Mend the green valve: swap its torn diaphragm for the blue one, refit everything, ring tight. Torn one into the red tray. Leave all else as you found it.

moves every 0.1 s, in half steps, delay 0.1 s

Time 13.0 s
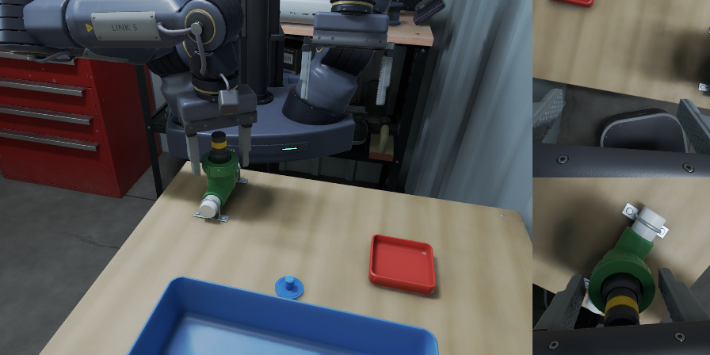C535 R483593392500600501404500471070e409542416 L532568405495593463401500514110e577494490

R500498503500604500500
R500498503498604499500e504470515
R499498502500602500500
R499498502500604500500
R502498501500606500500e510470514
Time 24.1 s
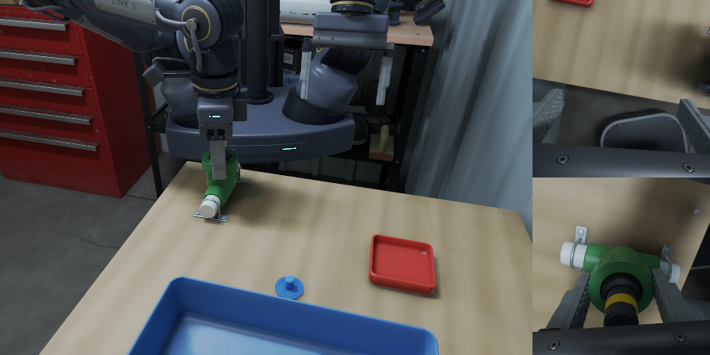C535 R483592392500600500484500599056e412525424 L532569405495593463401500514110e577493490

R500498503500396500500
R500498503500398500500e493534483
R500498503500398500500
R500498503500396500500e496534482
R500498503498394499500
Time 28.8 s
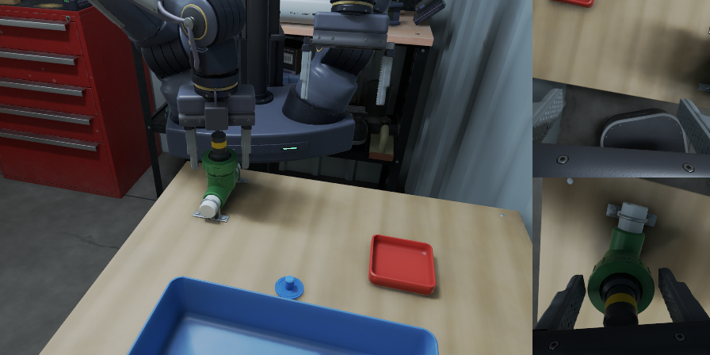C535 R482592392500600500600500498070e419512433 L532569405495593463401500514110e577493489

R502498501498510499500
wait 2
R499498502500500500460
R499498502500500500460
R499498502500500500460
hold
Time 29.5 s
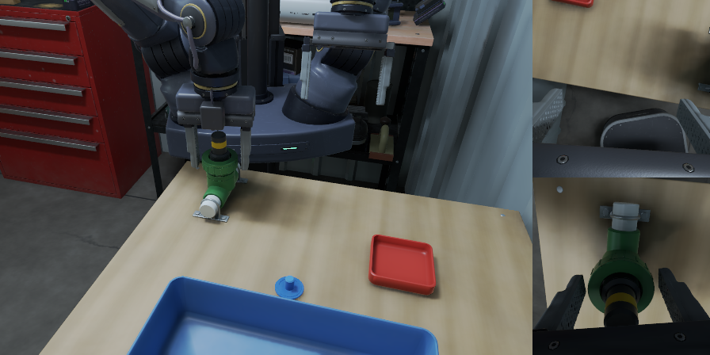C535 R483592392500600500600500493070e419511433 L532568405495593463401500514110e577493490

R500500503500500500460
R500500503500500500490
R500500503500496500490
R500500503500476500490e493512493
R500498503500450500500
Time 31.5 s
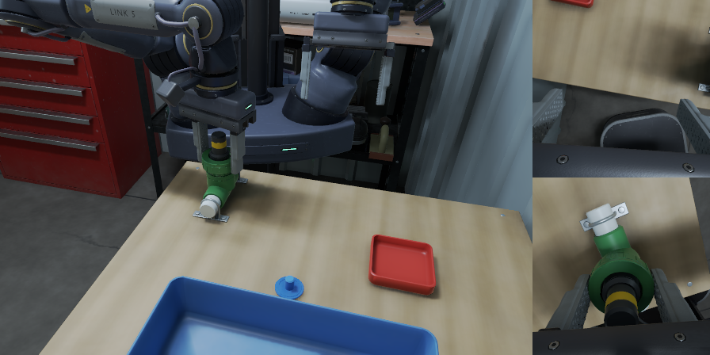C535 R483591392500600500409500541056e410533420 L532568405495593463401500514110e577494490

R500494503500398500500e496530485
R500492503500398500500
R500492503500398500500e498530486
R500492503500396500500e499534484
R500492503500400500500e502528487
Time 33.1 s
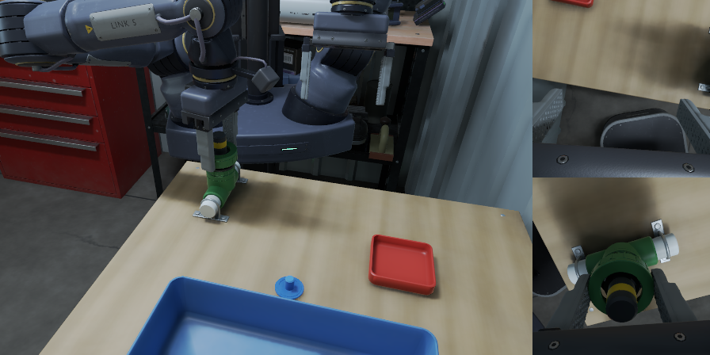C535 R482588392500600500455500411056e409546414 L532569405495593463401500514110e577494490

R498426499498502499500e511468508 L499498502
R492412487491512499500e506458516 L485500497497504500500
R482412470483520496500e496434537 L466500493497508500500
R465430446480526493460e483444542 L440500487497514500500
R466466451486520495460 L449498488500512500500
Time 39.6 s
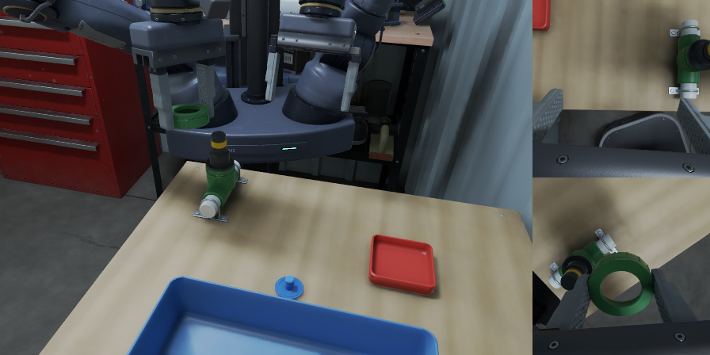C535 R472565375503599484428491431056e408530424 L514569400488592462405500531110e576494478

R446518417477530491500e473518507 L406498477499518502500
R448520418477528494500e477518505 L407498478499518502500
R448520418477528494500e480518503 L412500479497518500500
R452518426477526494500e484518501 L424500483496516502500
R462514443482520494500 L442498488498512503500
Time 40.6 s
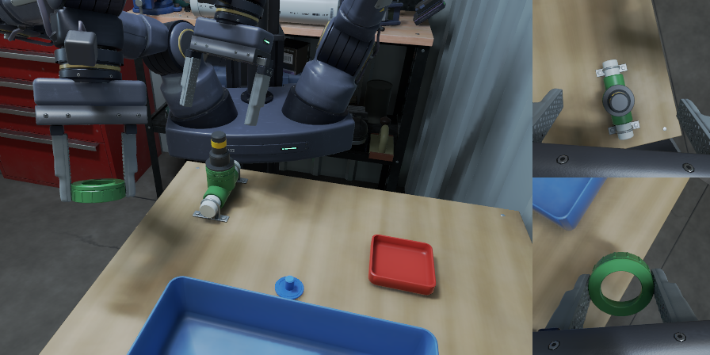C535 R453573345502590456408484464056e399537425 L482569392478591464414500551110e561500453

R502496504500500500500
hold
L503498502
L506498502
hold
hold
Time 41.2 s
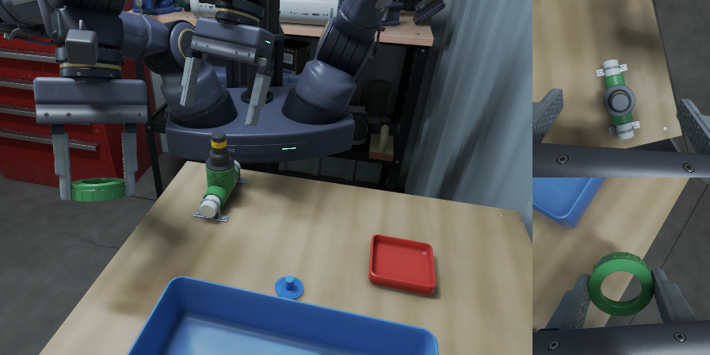C535 R453573345502590457408484464056e399537426 L483569392478591464414500551110e561500453

hold
L499514502500500500460
L500530500500500500460
L498544499500500500460
L498552499500502500460
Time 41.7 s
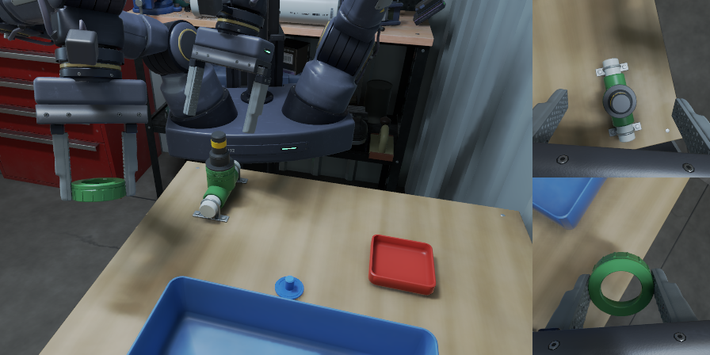C535 R453573345502590457408484464056e399537426 L483573391478591464414500551094e561501452

L500542500499502502460
L502530501498500499472
L500512503
L500502503500500500500
hold
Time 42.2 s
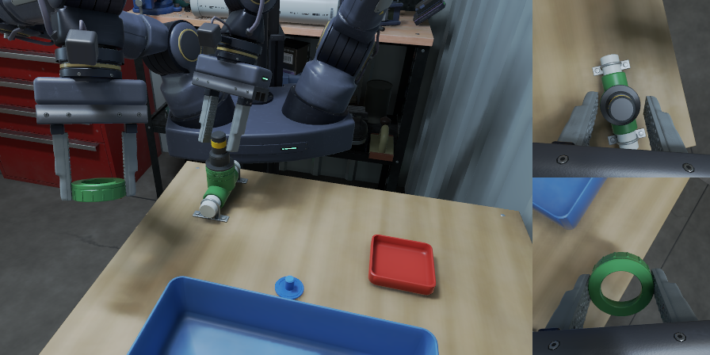C535 R453573345502590457408484464056e399537426 L482582391479591463414501551044e559503449

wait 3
L502498501500500500460
L502500501500500500460
L500500503500500500460
hold
hold
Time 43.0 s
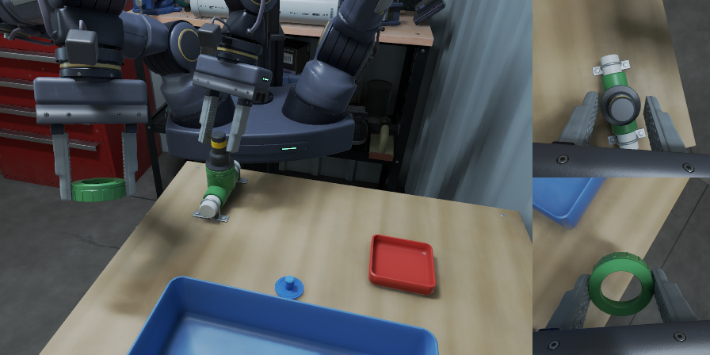C535 R453573345502590457408484464056e399537426 L482582391478591464414500551038e559503448

L503498502499500502470
hold
L502498501500500500500
L500492503
L500480503
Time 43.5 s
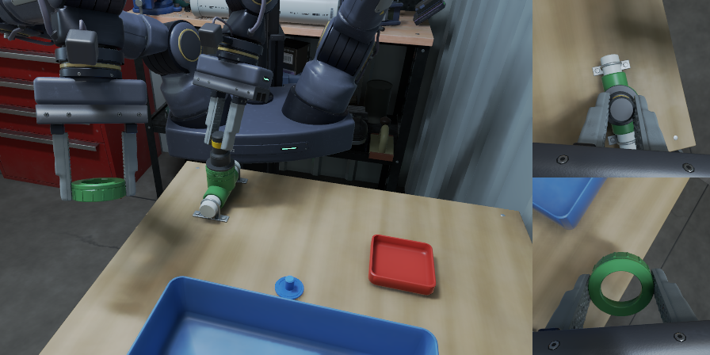C535 R453573345502590457408484464056e399537426 L482582391478591464414500551022e560503449

L502462501
L502446501
L510446493500498500500
L525464476500494500500
L539490456500492500500
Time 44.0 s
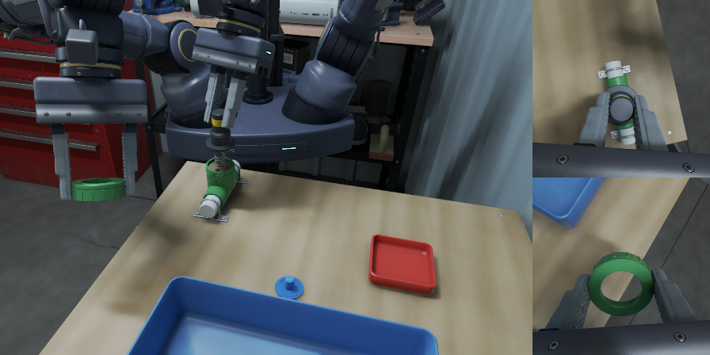C535 R453573345502590457408484464056e399537426 L485571388479591463413500550022e562501451

L550516440500488500500
L554542435499486502500
L548564443497486500500
L536576460498486499500
L526582474500488500500
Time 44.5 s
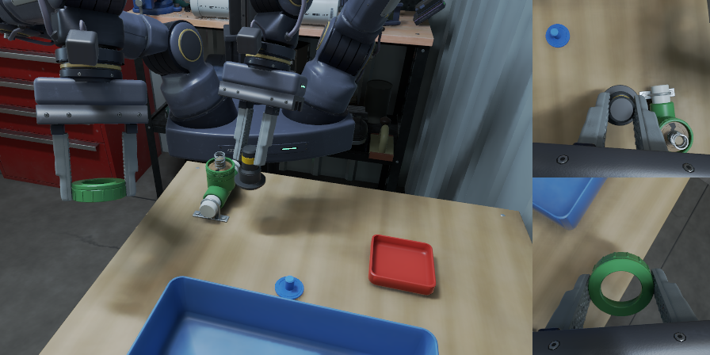C535 R453573345502590457408484464056e399537426 L496581374483591461408500540022e564505446

L514572488500490500500
L507550497
L503534502500496500500
L502524504
L500514503
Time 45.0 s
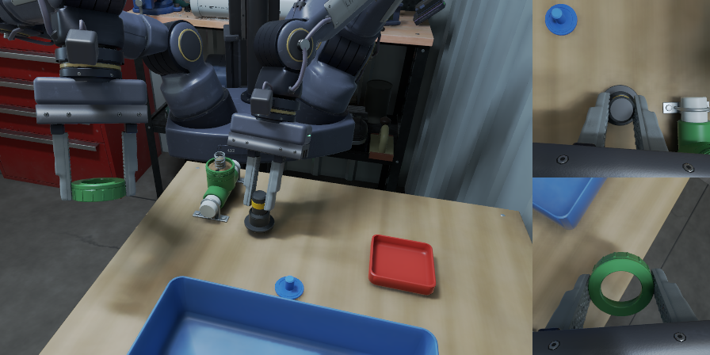C535 R453573345502590457408484464056e399537426 L499597371486591461406500534022e561509440

hold
hold
L502500501500500500513
hold
hold
hold
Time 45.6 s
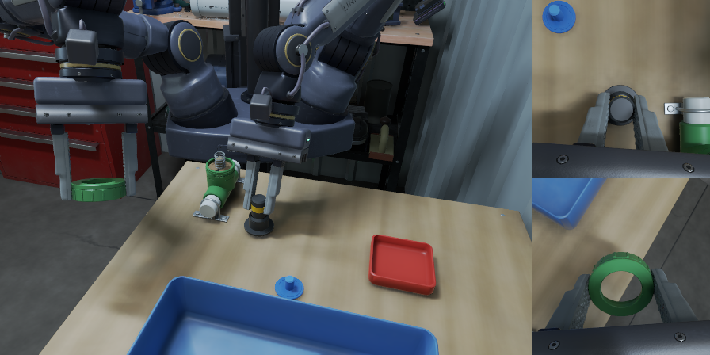C535 R453573345502590457408484464056e399537426 L499598371486591460406500534028e561510440

R502498501
hold
L500494503
L500482503
L500464503
L498438506499504502500
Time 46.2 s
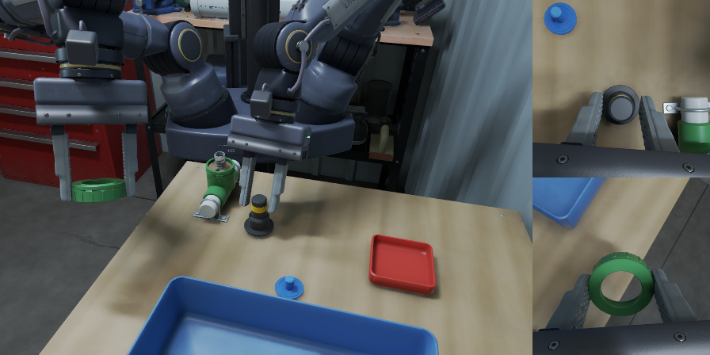C535 R453573345502590457408484464056e399537425 L499596371486591460406500534035e561509440

L491420516500510500500
L472426539500514500500
L453442562500516500500
L447466575501518498500
L447484575501516498500
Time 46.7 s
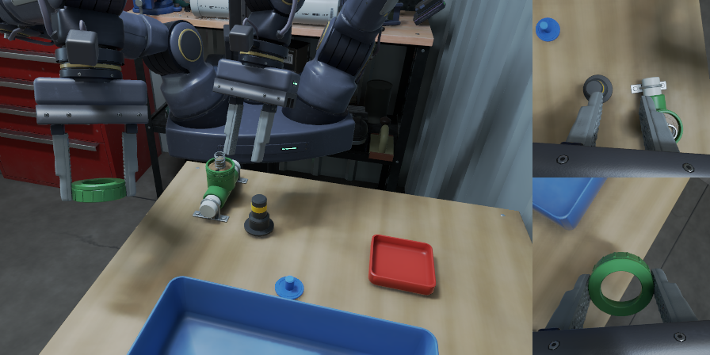C535 R453573345502590457408484464056e399537425 L491578381481591462410500544035e563504447

L459498557500512500500
L473502542502508501500
L488502521
hold
hold
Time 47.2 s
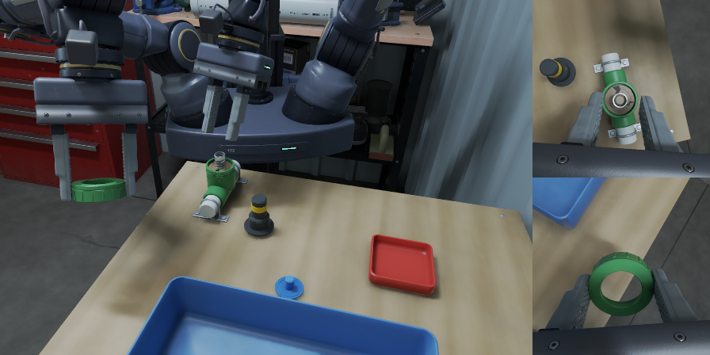C535 R453573345502590457408484464056e399537425 L483578392479591464414500551035e560502450

hold
L502510501500500500497
L500522500500500500497
L500534497
L498538496
L501534498
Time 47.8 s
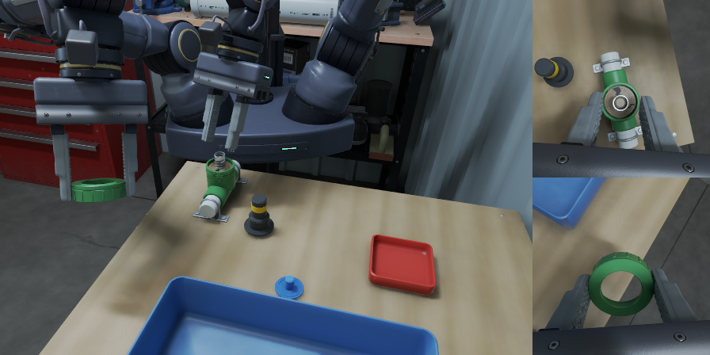C535 R453573345502590457408484464056e399537425 L482583391479591465414500551033e559503448

L502524501
hold
L500502503
hold
hold
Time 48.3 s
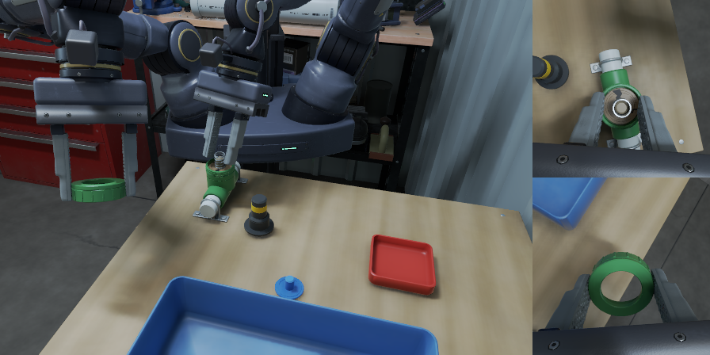C535 R453573345502590457408484464056e399537425 L482588391479591465414500551032e558504446

L503498502500500500491
hold
L500500503
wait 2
L502498501498500499492
hold
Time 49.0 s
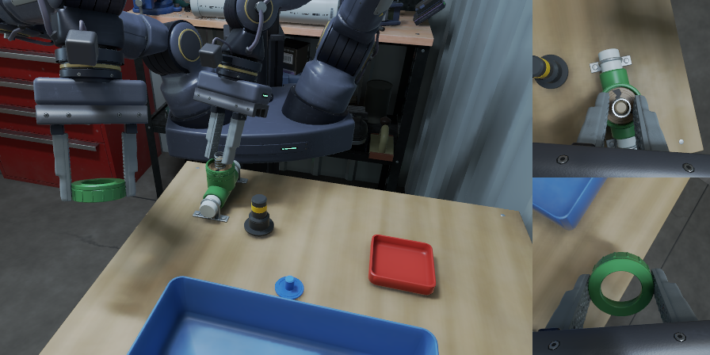C535 R453573345502590457408484464056e399537425 L482589391479591465414500551018e558504446

L500498503500500500492
hold
hold
L503496502
L503484502
L502470501
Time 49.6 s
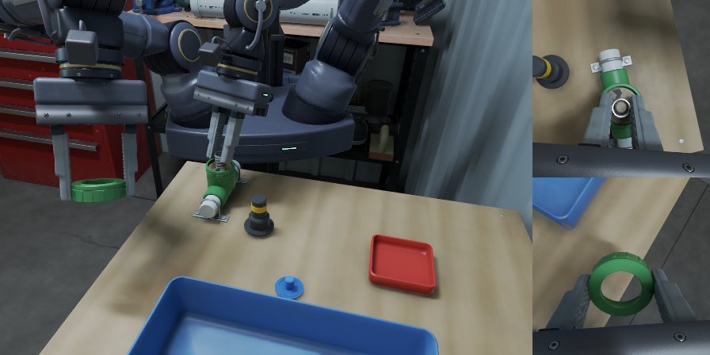C535 R453573345502590457408484464056e399537425 L482588391479591465414500551017e558504446

L504454501
L513446502499496502500
L540466502500492500500
L564492499500490500500
L579530500500488500500
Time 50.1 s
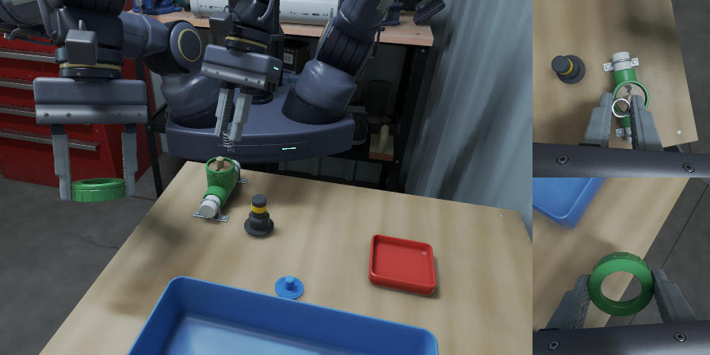C535 R453573345502590457408484464056e399537425 L490579391481591463412500547017e564501453

L576560500500486500500
L562580500500486500500
L542588500500486500500
L520576502500490500500
L507554505
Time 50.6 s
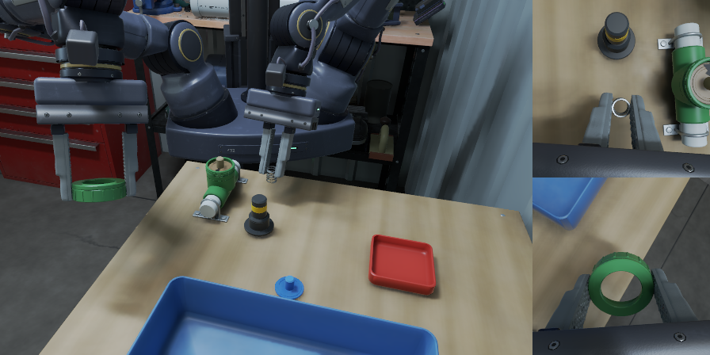C535 R453573345502590457408484464056e399537425 L504597390485591462407500536017e567502453

L502534504
L502522501
L502510501
hold
hold
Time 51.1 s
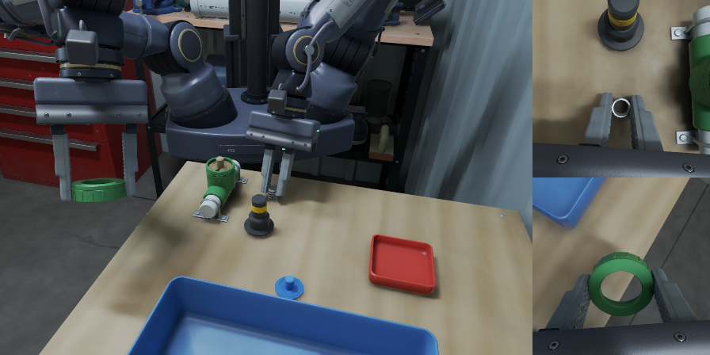C535 R453573345502590457408484464056e399537425 L504604390485591461407500536017e564503449

L500500503500500500513
hold
hold
hold
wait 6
L502490501
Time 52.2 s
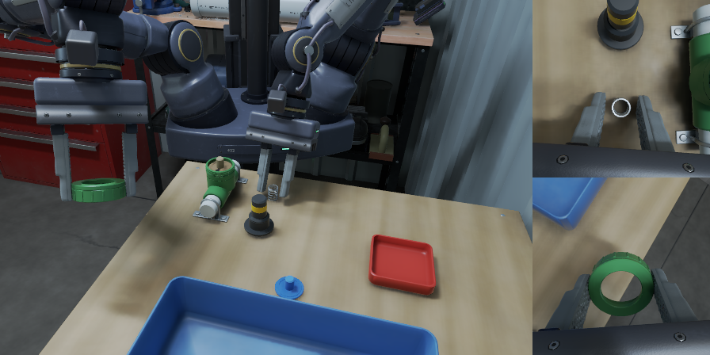C535 R453573345502590457408484464056e399537425 L504605391485591462407500536030e564503449

L502476501
L499456502
L499434502
L484422501498506499500
L459424503500512500500
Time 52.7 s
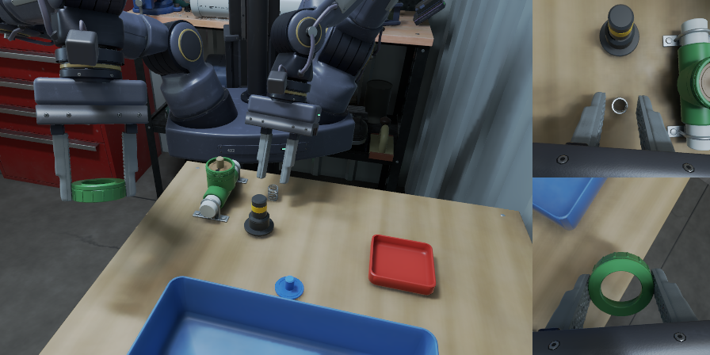C535 R453573345502590457408484464056e399537425 L504593390485591461407500536030e567501455

L433440504499516502500
L415462506499518502500
L420490505500516500500
L444518502498512499500
L467530501497508500500
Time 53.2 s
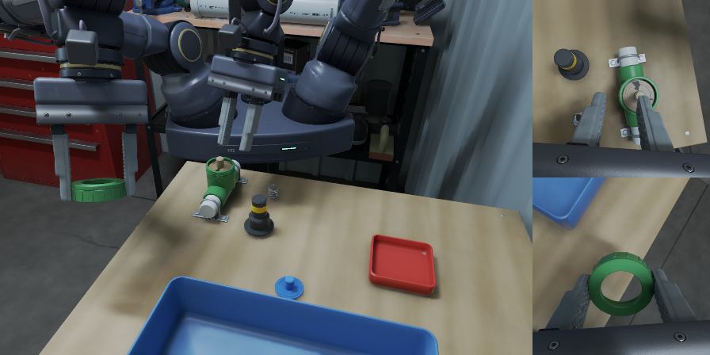C535 R453573345502590457408484464056e399537425 L487583391480591464412500548030e562502450

L488530503
L499520504
L503508502
hold
hold
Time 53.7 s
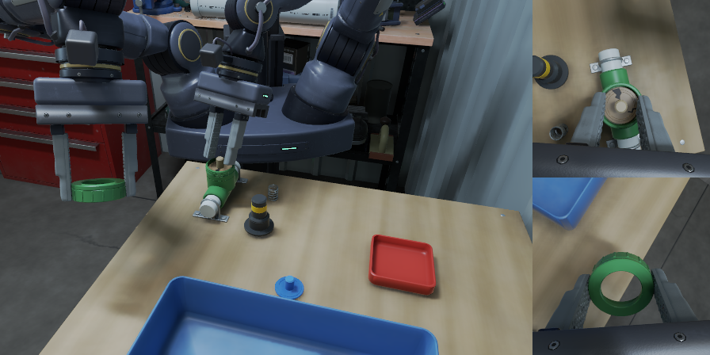C535 R453573345502590457408484464056e399537425 L482589391479591463414500551030e558504447

hold
L500498503500500500470
hold
hold
L502500501
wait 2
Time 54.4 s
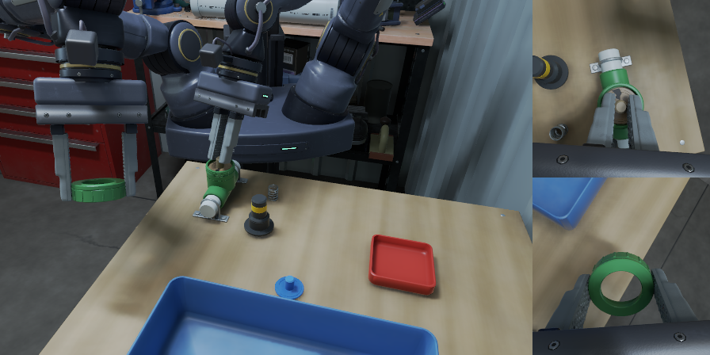C535 R453573345502590457408484464056e399537425 L482589391479591463414500551011e558504447

L502498501
L502486501
L504472501
L516460494499496502500
L534462483500492500500
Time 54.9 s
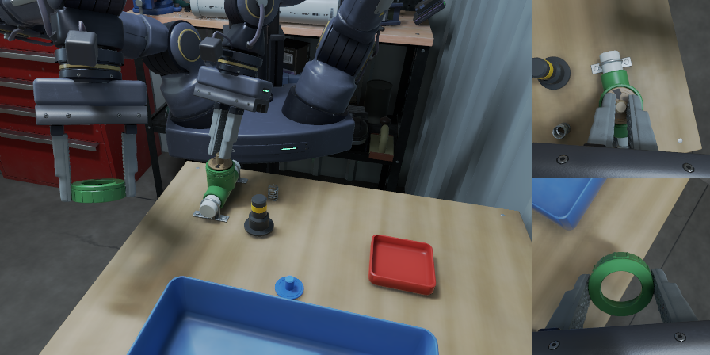C535 R453573345502590457408485464056e399537425 L483585391479591464414500551011e559504447

L558482467500488500500
L580498454500484500500
L592510447500480500500
L593516446500480500500
L596520445498480499500
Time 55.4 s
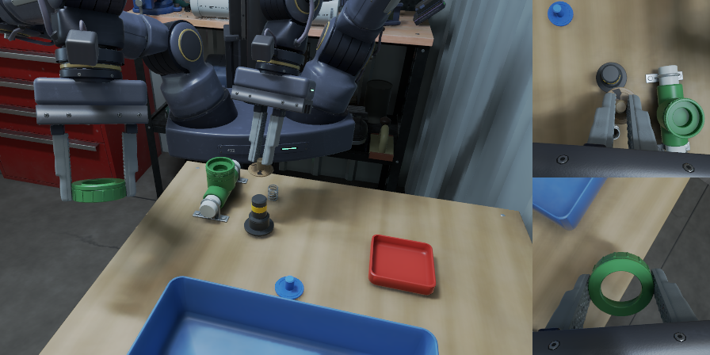C535 R453573345502590457408484464056e399537425 L501583379484591461408500538011e566503450

L596520445498480499500
L592522447500480500500
L592524447500480500500
L592526447500480500500
L592526447498480499500
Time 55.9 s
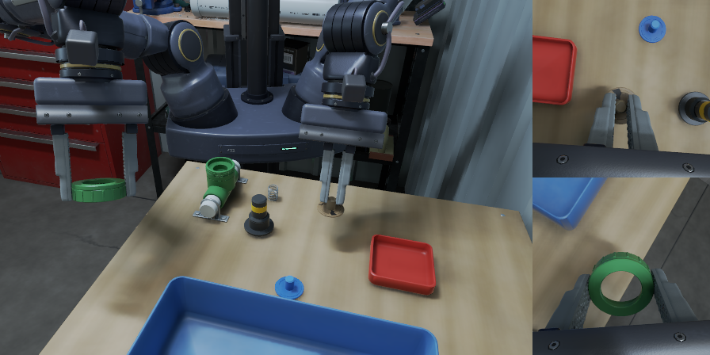C535 R453573345502590457408484464056e399537425 L527590364492591459402500520011e574507448

L586526451498482499500
L579524455500484500500
L564518465500486500500
L540510479497492500500
L519502491497496500500
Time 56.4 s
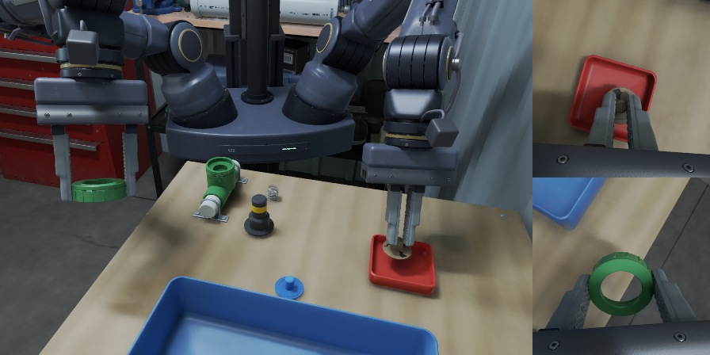C535 R453573345502590457408484464056e399537425 L548597352498591458400500505011e579513443

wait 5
L499498502
hold
L499500502
hold
hold
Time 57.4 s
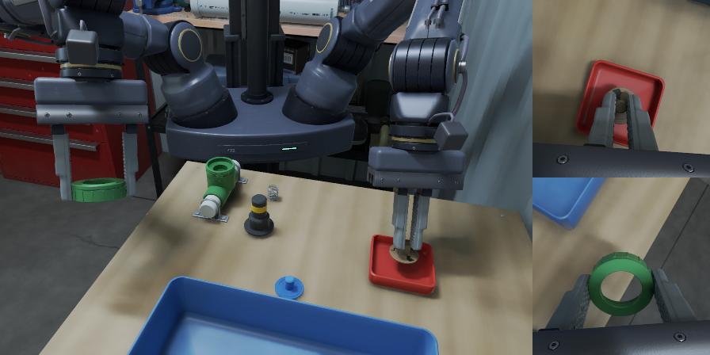C535 R453573345502590457408484464056e399537425 L549597351498590457400500504011e579514443

L500506500
L501516498
L501520498
L502520501
L500516503
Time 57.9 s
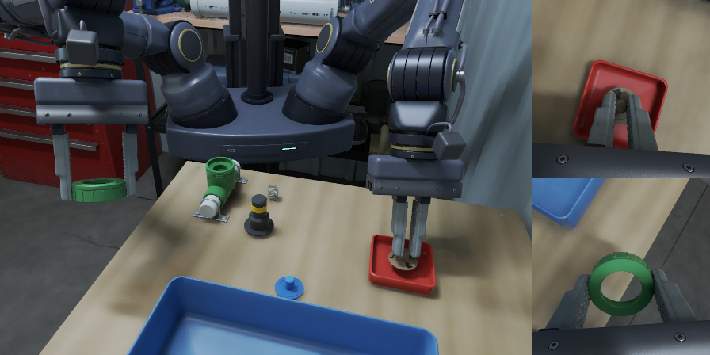C535 R453573345502590457408484464056e399537425 L549600350498590457400500504011e579515441

L499512502
L499506502
hold
hold
L500500503500500500519
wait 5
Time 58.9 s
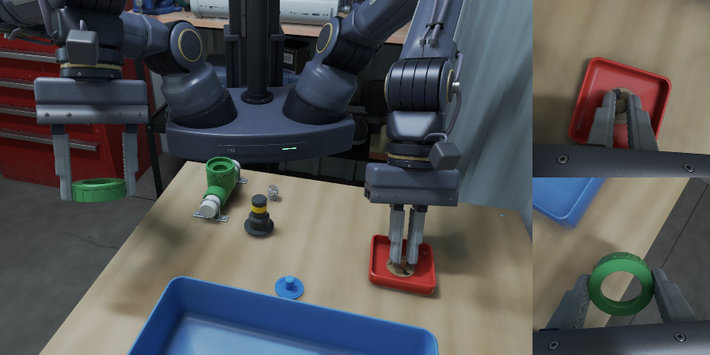C535 R453573345502590457408484464056e399537425 L549603350498590457400500504011e579516440

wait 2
R500498503
hold
L502496501
L502484501
L499470502
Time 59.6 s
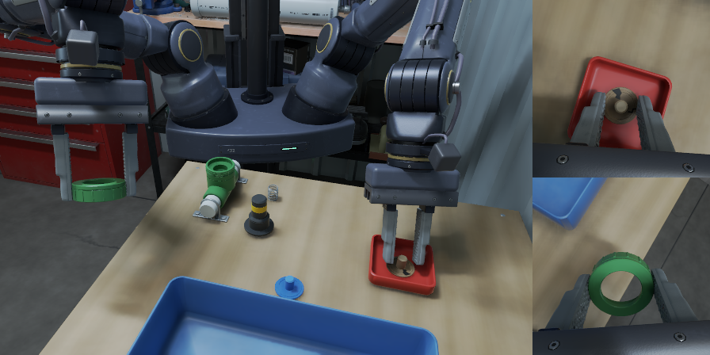C535 R453573345502590457408484464056e399537426 L549603351498590457400500504030e579516440

L483462500500502500500
L462464495500506500500
L437470489497510500500
L414478486497512500500
L400484482497514500500
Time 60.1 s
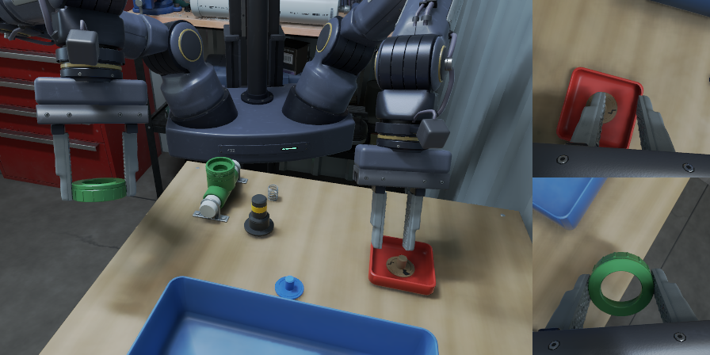C535 R453573345502590457408484464056e399537426 L541595349496590457400500508030e576514440

L397490483497514500500
L403496485497514500500
L414502486497512500500
L438510490497510500500
L462512495497506500500
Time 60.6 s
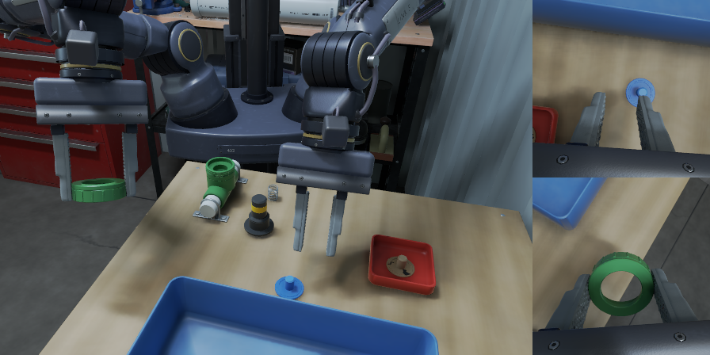C535 R453573345502590457408484464056e399537425 L514593344491589456402500521030e563518432

L486508500
L497502500
hold
hold
hold
hold
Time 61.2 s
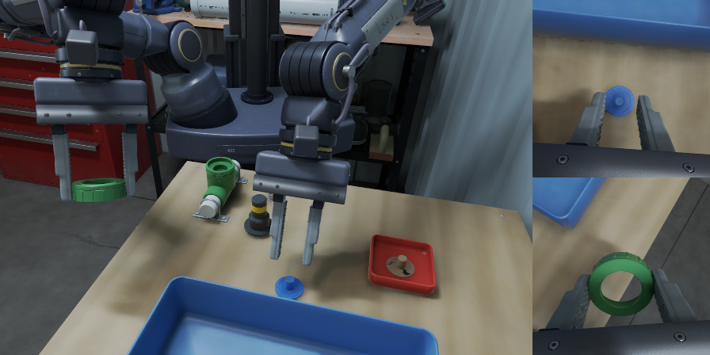C535 R453573345502590457408484464056e399537426 L509595343489589455403500523030e560520430

hold
L503498502
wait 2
L500498503
hold
L502504501
L501512498
L500524497
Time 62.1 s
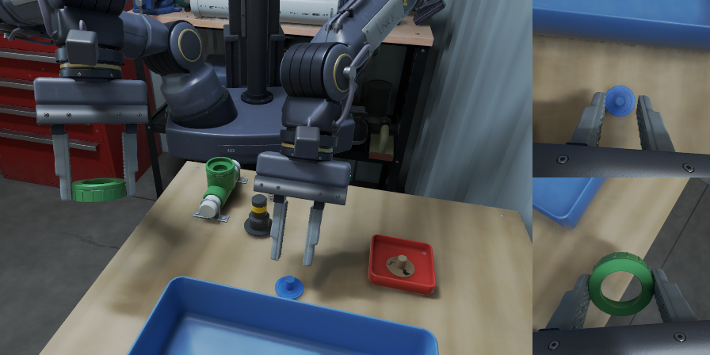C535 R453573345502590457408484464056e399537426 L510596343489589455403500523030e561520430

L499532494
L498532496500502500500
L500524500
L502514501
L502504501
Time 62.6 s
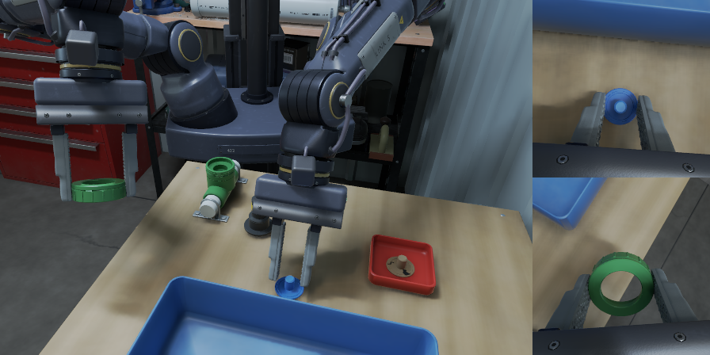C535 R453573345502590457408484464056e399537426 L509604341489589456403500524030e560524427

hold
hold
L500498503500500500470
hold
hold
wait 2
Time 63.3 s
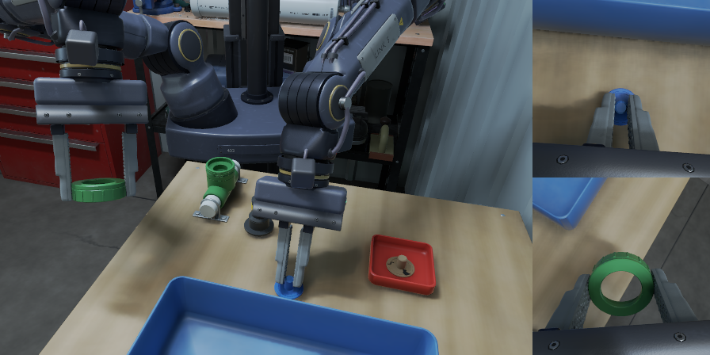C535 R453573345502590457408484464056e399537426 L509604341489589456403500524012e559524427

hold
L502490504
L502478504
L495462514500504500500
L482448532500508500500
L472440553500510500500
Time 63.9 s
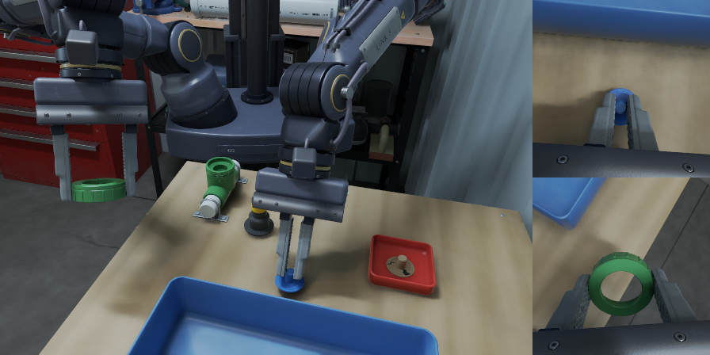C535 R453573345502590457408484464056e399537426 L509600342489589456403500525011e560522428

L463440572500512500500
L458444583500514500500
L454448588500514500500
L454456588502514501500
L452462591502514501500
